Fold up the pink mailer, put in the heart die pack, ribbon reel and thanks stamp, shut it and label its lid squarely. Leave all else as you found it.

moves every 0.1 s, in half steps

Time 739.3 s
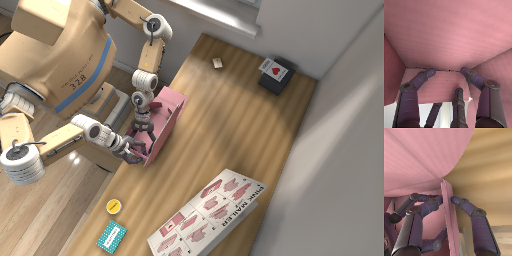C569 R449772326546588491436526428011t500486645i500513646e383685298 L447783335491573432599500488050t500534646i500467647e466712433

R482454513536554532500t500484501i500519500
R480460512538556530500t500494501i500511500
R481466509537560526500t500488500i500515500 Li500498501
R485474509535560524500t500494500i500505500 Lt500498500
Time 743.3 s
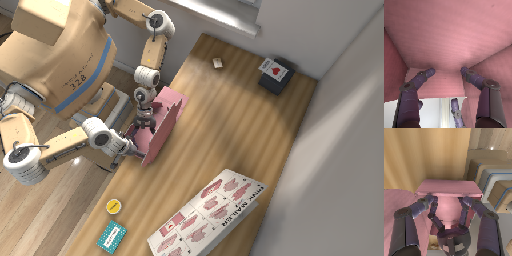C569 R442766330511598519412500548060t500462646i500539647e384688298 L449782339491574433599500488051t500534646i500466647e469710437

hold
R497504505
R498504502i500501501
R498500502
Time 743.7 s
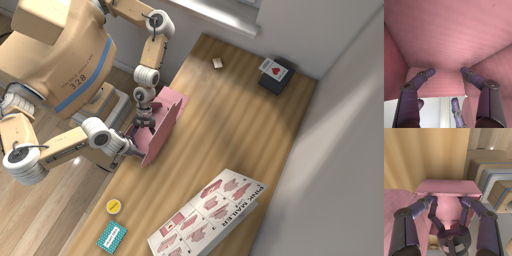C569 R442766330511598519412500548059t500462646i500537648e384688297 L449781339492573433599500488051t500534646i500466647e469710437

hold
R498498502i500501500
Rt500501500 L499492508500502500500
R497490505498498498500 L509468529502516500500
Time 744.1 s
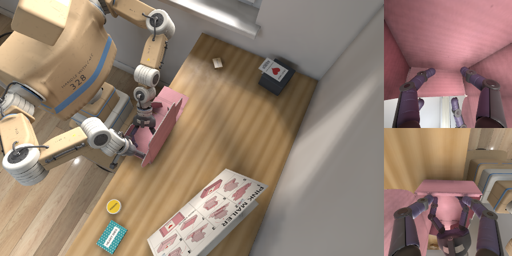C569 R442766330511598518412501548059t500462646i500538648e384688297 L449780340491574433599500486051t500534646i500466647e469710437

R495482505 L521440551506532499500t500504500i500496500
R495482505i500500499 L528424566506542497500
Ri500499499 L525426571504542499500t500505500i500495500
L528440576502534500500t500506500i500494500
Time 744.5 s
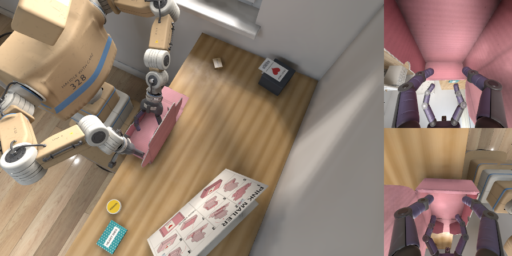C569 R441763330511598518412501547058t500462646i500537647e383686297 L453768351476576439593499463058t500538646i500463647e473700448

R501498508t500501500i500499500 L534456579500524502500t500505500
R519494541496500503500t500505499i500493499 L542472588496514503500t500508500i500493500e523486583
R538496575493500505500t500503500i500497500 L545486592494506503500t500505500e522498590
R538522579493498505500t500505499i500493499 L547496591493502505500t500508500i500491500e518506592
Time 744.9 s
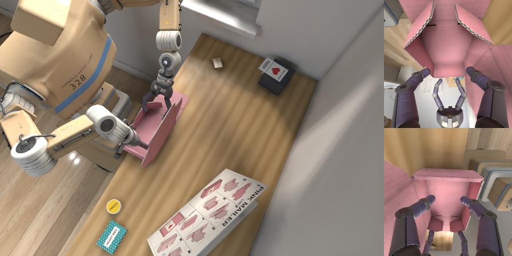C569 R446763340509599515412501547051t500466646i500533646e390685304 L462762370469574440588499453075t500546646i500455647e478696466

R529554560494500501500t500499500i500501500 L545504585493502505500e515520585
R516580534t500499500 L536530567491502506500t500507500i500492499e512536569
R510590521500500498500 L527556550489500506500t500505500
R501574508 L515570526491500506500
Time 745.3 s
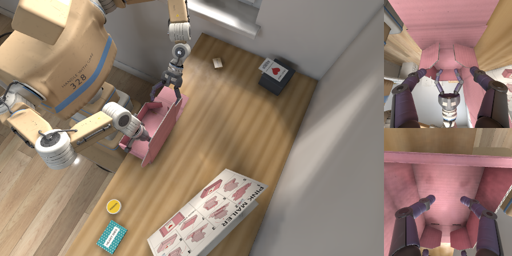C569 R450780347508599513412501547051t500466646i500534646e400693309 L470770383466568435588500453091t500554646i500447647e480703482

R498548502 L503566506492500503500t500496500i500501500
R496526501 L489542482496500503500t500491500i500507501
R496518499500500500500 L477514463t500497500i500504500
R498518498i500501503 L473500448t500496500i500508500
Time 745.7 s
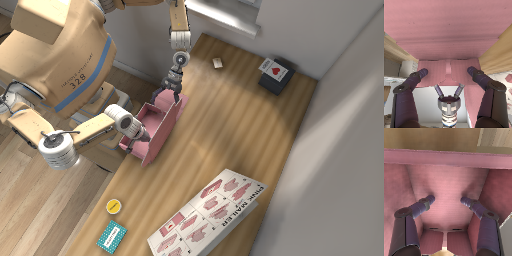C569 R450783347508599513412501547051t500465645i500534645e401696309 L467777379464565433588500453081t500548646i500451647e481711479

Rt500502500i500498502 L468498443t500497500i500507500
Rt500505500i500492501 L468498443t500501500i500502501
Rt500506500 L471496452t500506500i500495500
L486496480t500510500i500488500
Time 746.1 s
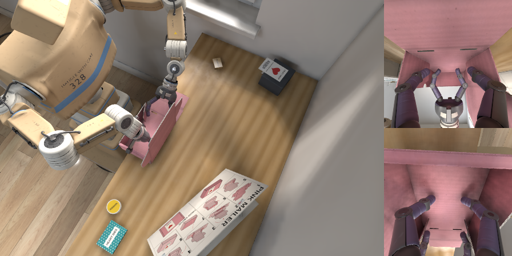C569 R450782347508599513412501547051t500466645i500534645e401696309 L462777369464566434588500453079t500550646i500454647e481712470

L501496506t500504500i500493500
Rt500505500 L509498519t500502499i500495499
Rt500504500i500492501 L510498523t500496499i500502499
Ri500493501 L510498523t500496500i500503499
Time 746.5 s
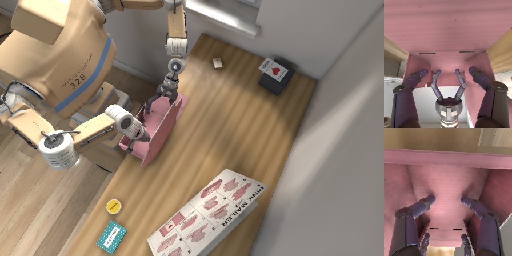C569 R450782347508599513412501547051t500466646i500534645e401696309 L464777372464565433588500453081t500549646i500452647e481712472

L512498524t500495500i500503500e501488518
L521494539504500497500t500498500i500501500e501482528
R496516499 L530490556511500494500t500502500i500498500e500472536
R496504499i500494501 L531484560526500485500t500504500i500497500e492446512
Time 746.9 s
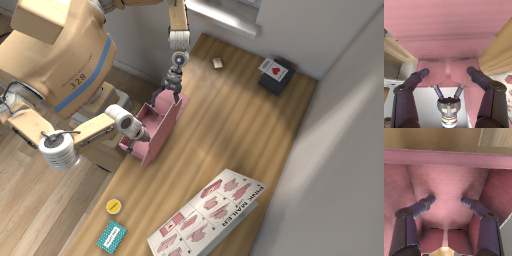C569 R450782347508599513412501547051t500466646i500534645e401696309 L469777382467570437588500453078t500548646i500453647e481708478

R496492499t500503500 L525484548537502479500t500504500i500497500
R496490499 L513486526528500485500
Rt500496501i500503501 L502492510513500494500
hold
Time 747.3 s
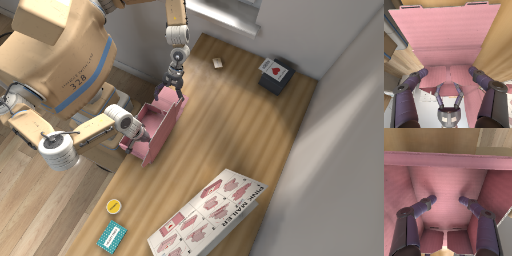C569 R450782347508599513412501547047t500467646i500531646e401695309 L472775387473581449588500453083t500551646i500451647e479699476

Rt500497500
hold
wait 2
R498498498502500502500
hold
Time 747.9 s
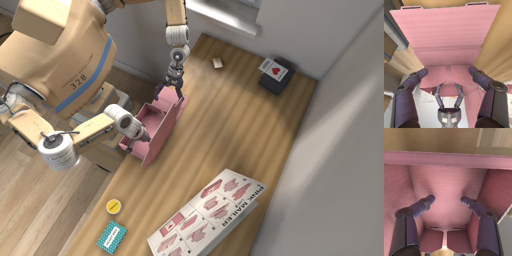C569 R450781347508599514412500547052t500465646i500534647e401695309 L472775387473582449588500453083t500551646i500451647e479698476

hold
R498498500
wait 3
R496498499
L496498499
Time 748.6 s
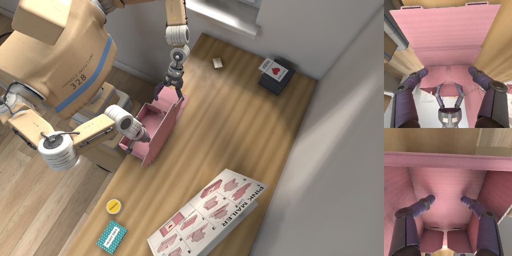C569 R450781346507599514412500547052t500465646i500534647e401695309 L472775387473582449588500453083t500551646i500451647e479698476

hold
hold
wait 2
L500496502 B500499501
R498498502500502500500 B500498501
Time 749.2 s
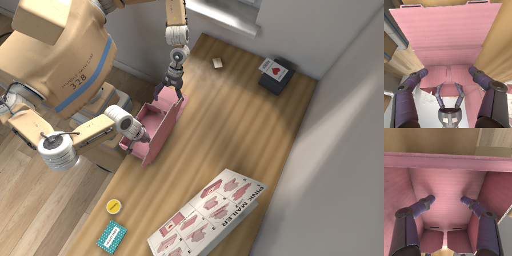C569 R450781346507599514412500547052t500465646i500534647e400695309 L472775387473582449588500453083t500551646i500451647e479698475

R499498504 L501498504 B499497502
R499498504 L501498504500502500500 B499495503
R499496506 L501498506 B499494504
R501498506500502500500 L503498504 B499493504
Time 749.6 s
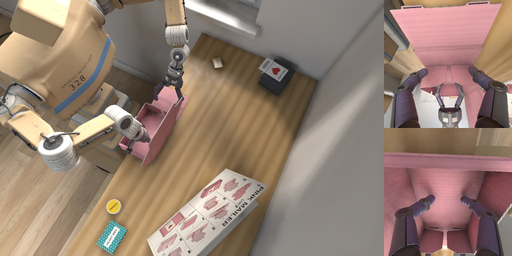C569 R450781346507599514412500547052t500465646i500534647e401696308 L472775387472581449588500453083t500551646i500451647e478698475

R501498508 L505498505500502500500 B499492505
R501498508500502500500 L505498507 B499491506
R503496508500502498500 L507496507500502500500 B499491506
R504498510500504500500 L507498507500502500500 B499489507
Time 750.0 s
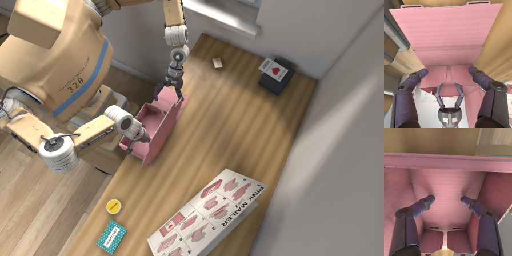C569 R450781346507599514412500547052t500465646i500534647e402696307 L472775387472581449588500453083t500551646i500451647e475698475

R502498512500504500500 L508498509500504498500 B498488507
R502498512 L508498509 B498487508
R502498512500502498500 L508496509500504500500 B498487508
R504498513500504500500 L510498510 B498486509
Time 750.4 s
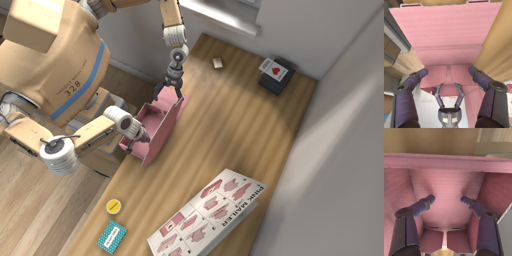C569 R449781346507599514412500547052t500465646i500534647e402696305 L472775387473581449588500453083t500551646i500451647e470698474

R506498513500504500500 L512498510500504500500 B498485509
R504496513500504500500 L512496510500504500500 B498485510
R504498511500504500500 L510496508500504500500 B498484510
R507498515500504500500 L512498512500504500500 B498483511
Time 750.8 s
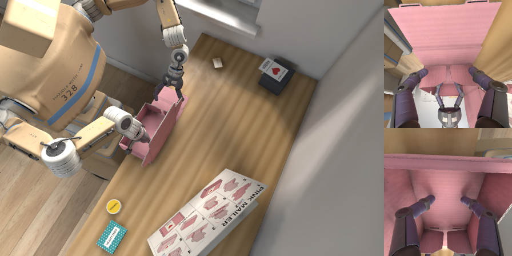C569 R449781346507599514412500547052t500465646i500534647e404696304 L472775387472581449588500453083t500551646i500451647e465698472

R507498515500504500500 L512498512502504500500 B498483511
R505496515500506498500 L512498512502504500500 B498483511
R505496515 L510496512500504500500 B498483511
R507498515500504500500 L512496512500504498500 B497482511
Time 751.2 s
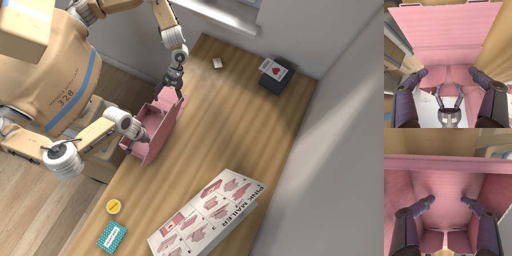C569 R449781346508599514412500547052t500465646i500534647e405696302 L472775386472581449588500453083t500551646i500451647e460698469

R507498517500504500500 L514498512500504500500 B497482511
R505498517500504500500 L512498512500506500500 B498482511
R507498515502504500500 L512498510 B498482511
R507498515502506500500 L514498512500504500500 B498482512
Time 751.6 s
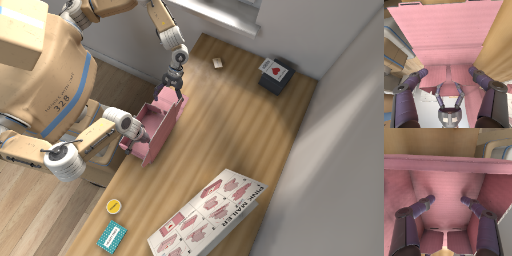C569 R450781346507599514412500547052t500465646i500534647e406697301 L472775386472581449588500453083t500551646i500451647e454698465

R505496515 L512496512502504500500 B497482512
R504498513500504498500 L510496512502504498500 B497483511
R504498513500504500500 L510496510500504498500 B498483510
R507498515500504500500 L512498510500504500500 B498483510
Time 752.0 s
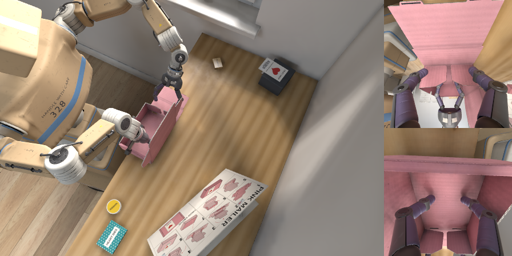C569 R449781346507599514412500547052t500465646i500534647e407698299 L471775386473582449588500453083t500551646i500451647e448698461

R506498513500504500500 L514498510500504500500 B498484510
R504498511500504498500 L510498508500504500500 B498485510
R504496513500504498500 L508496511500504500500 B498485510
R504498511500504500500 L510498508500504500500 B498486509
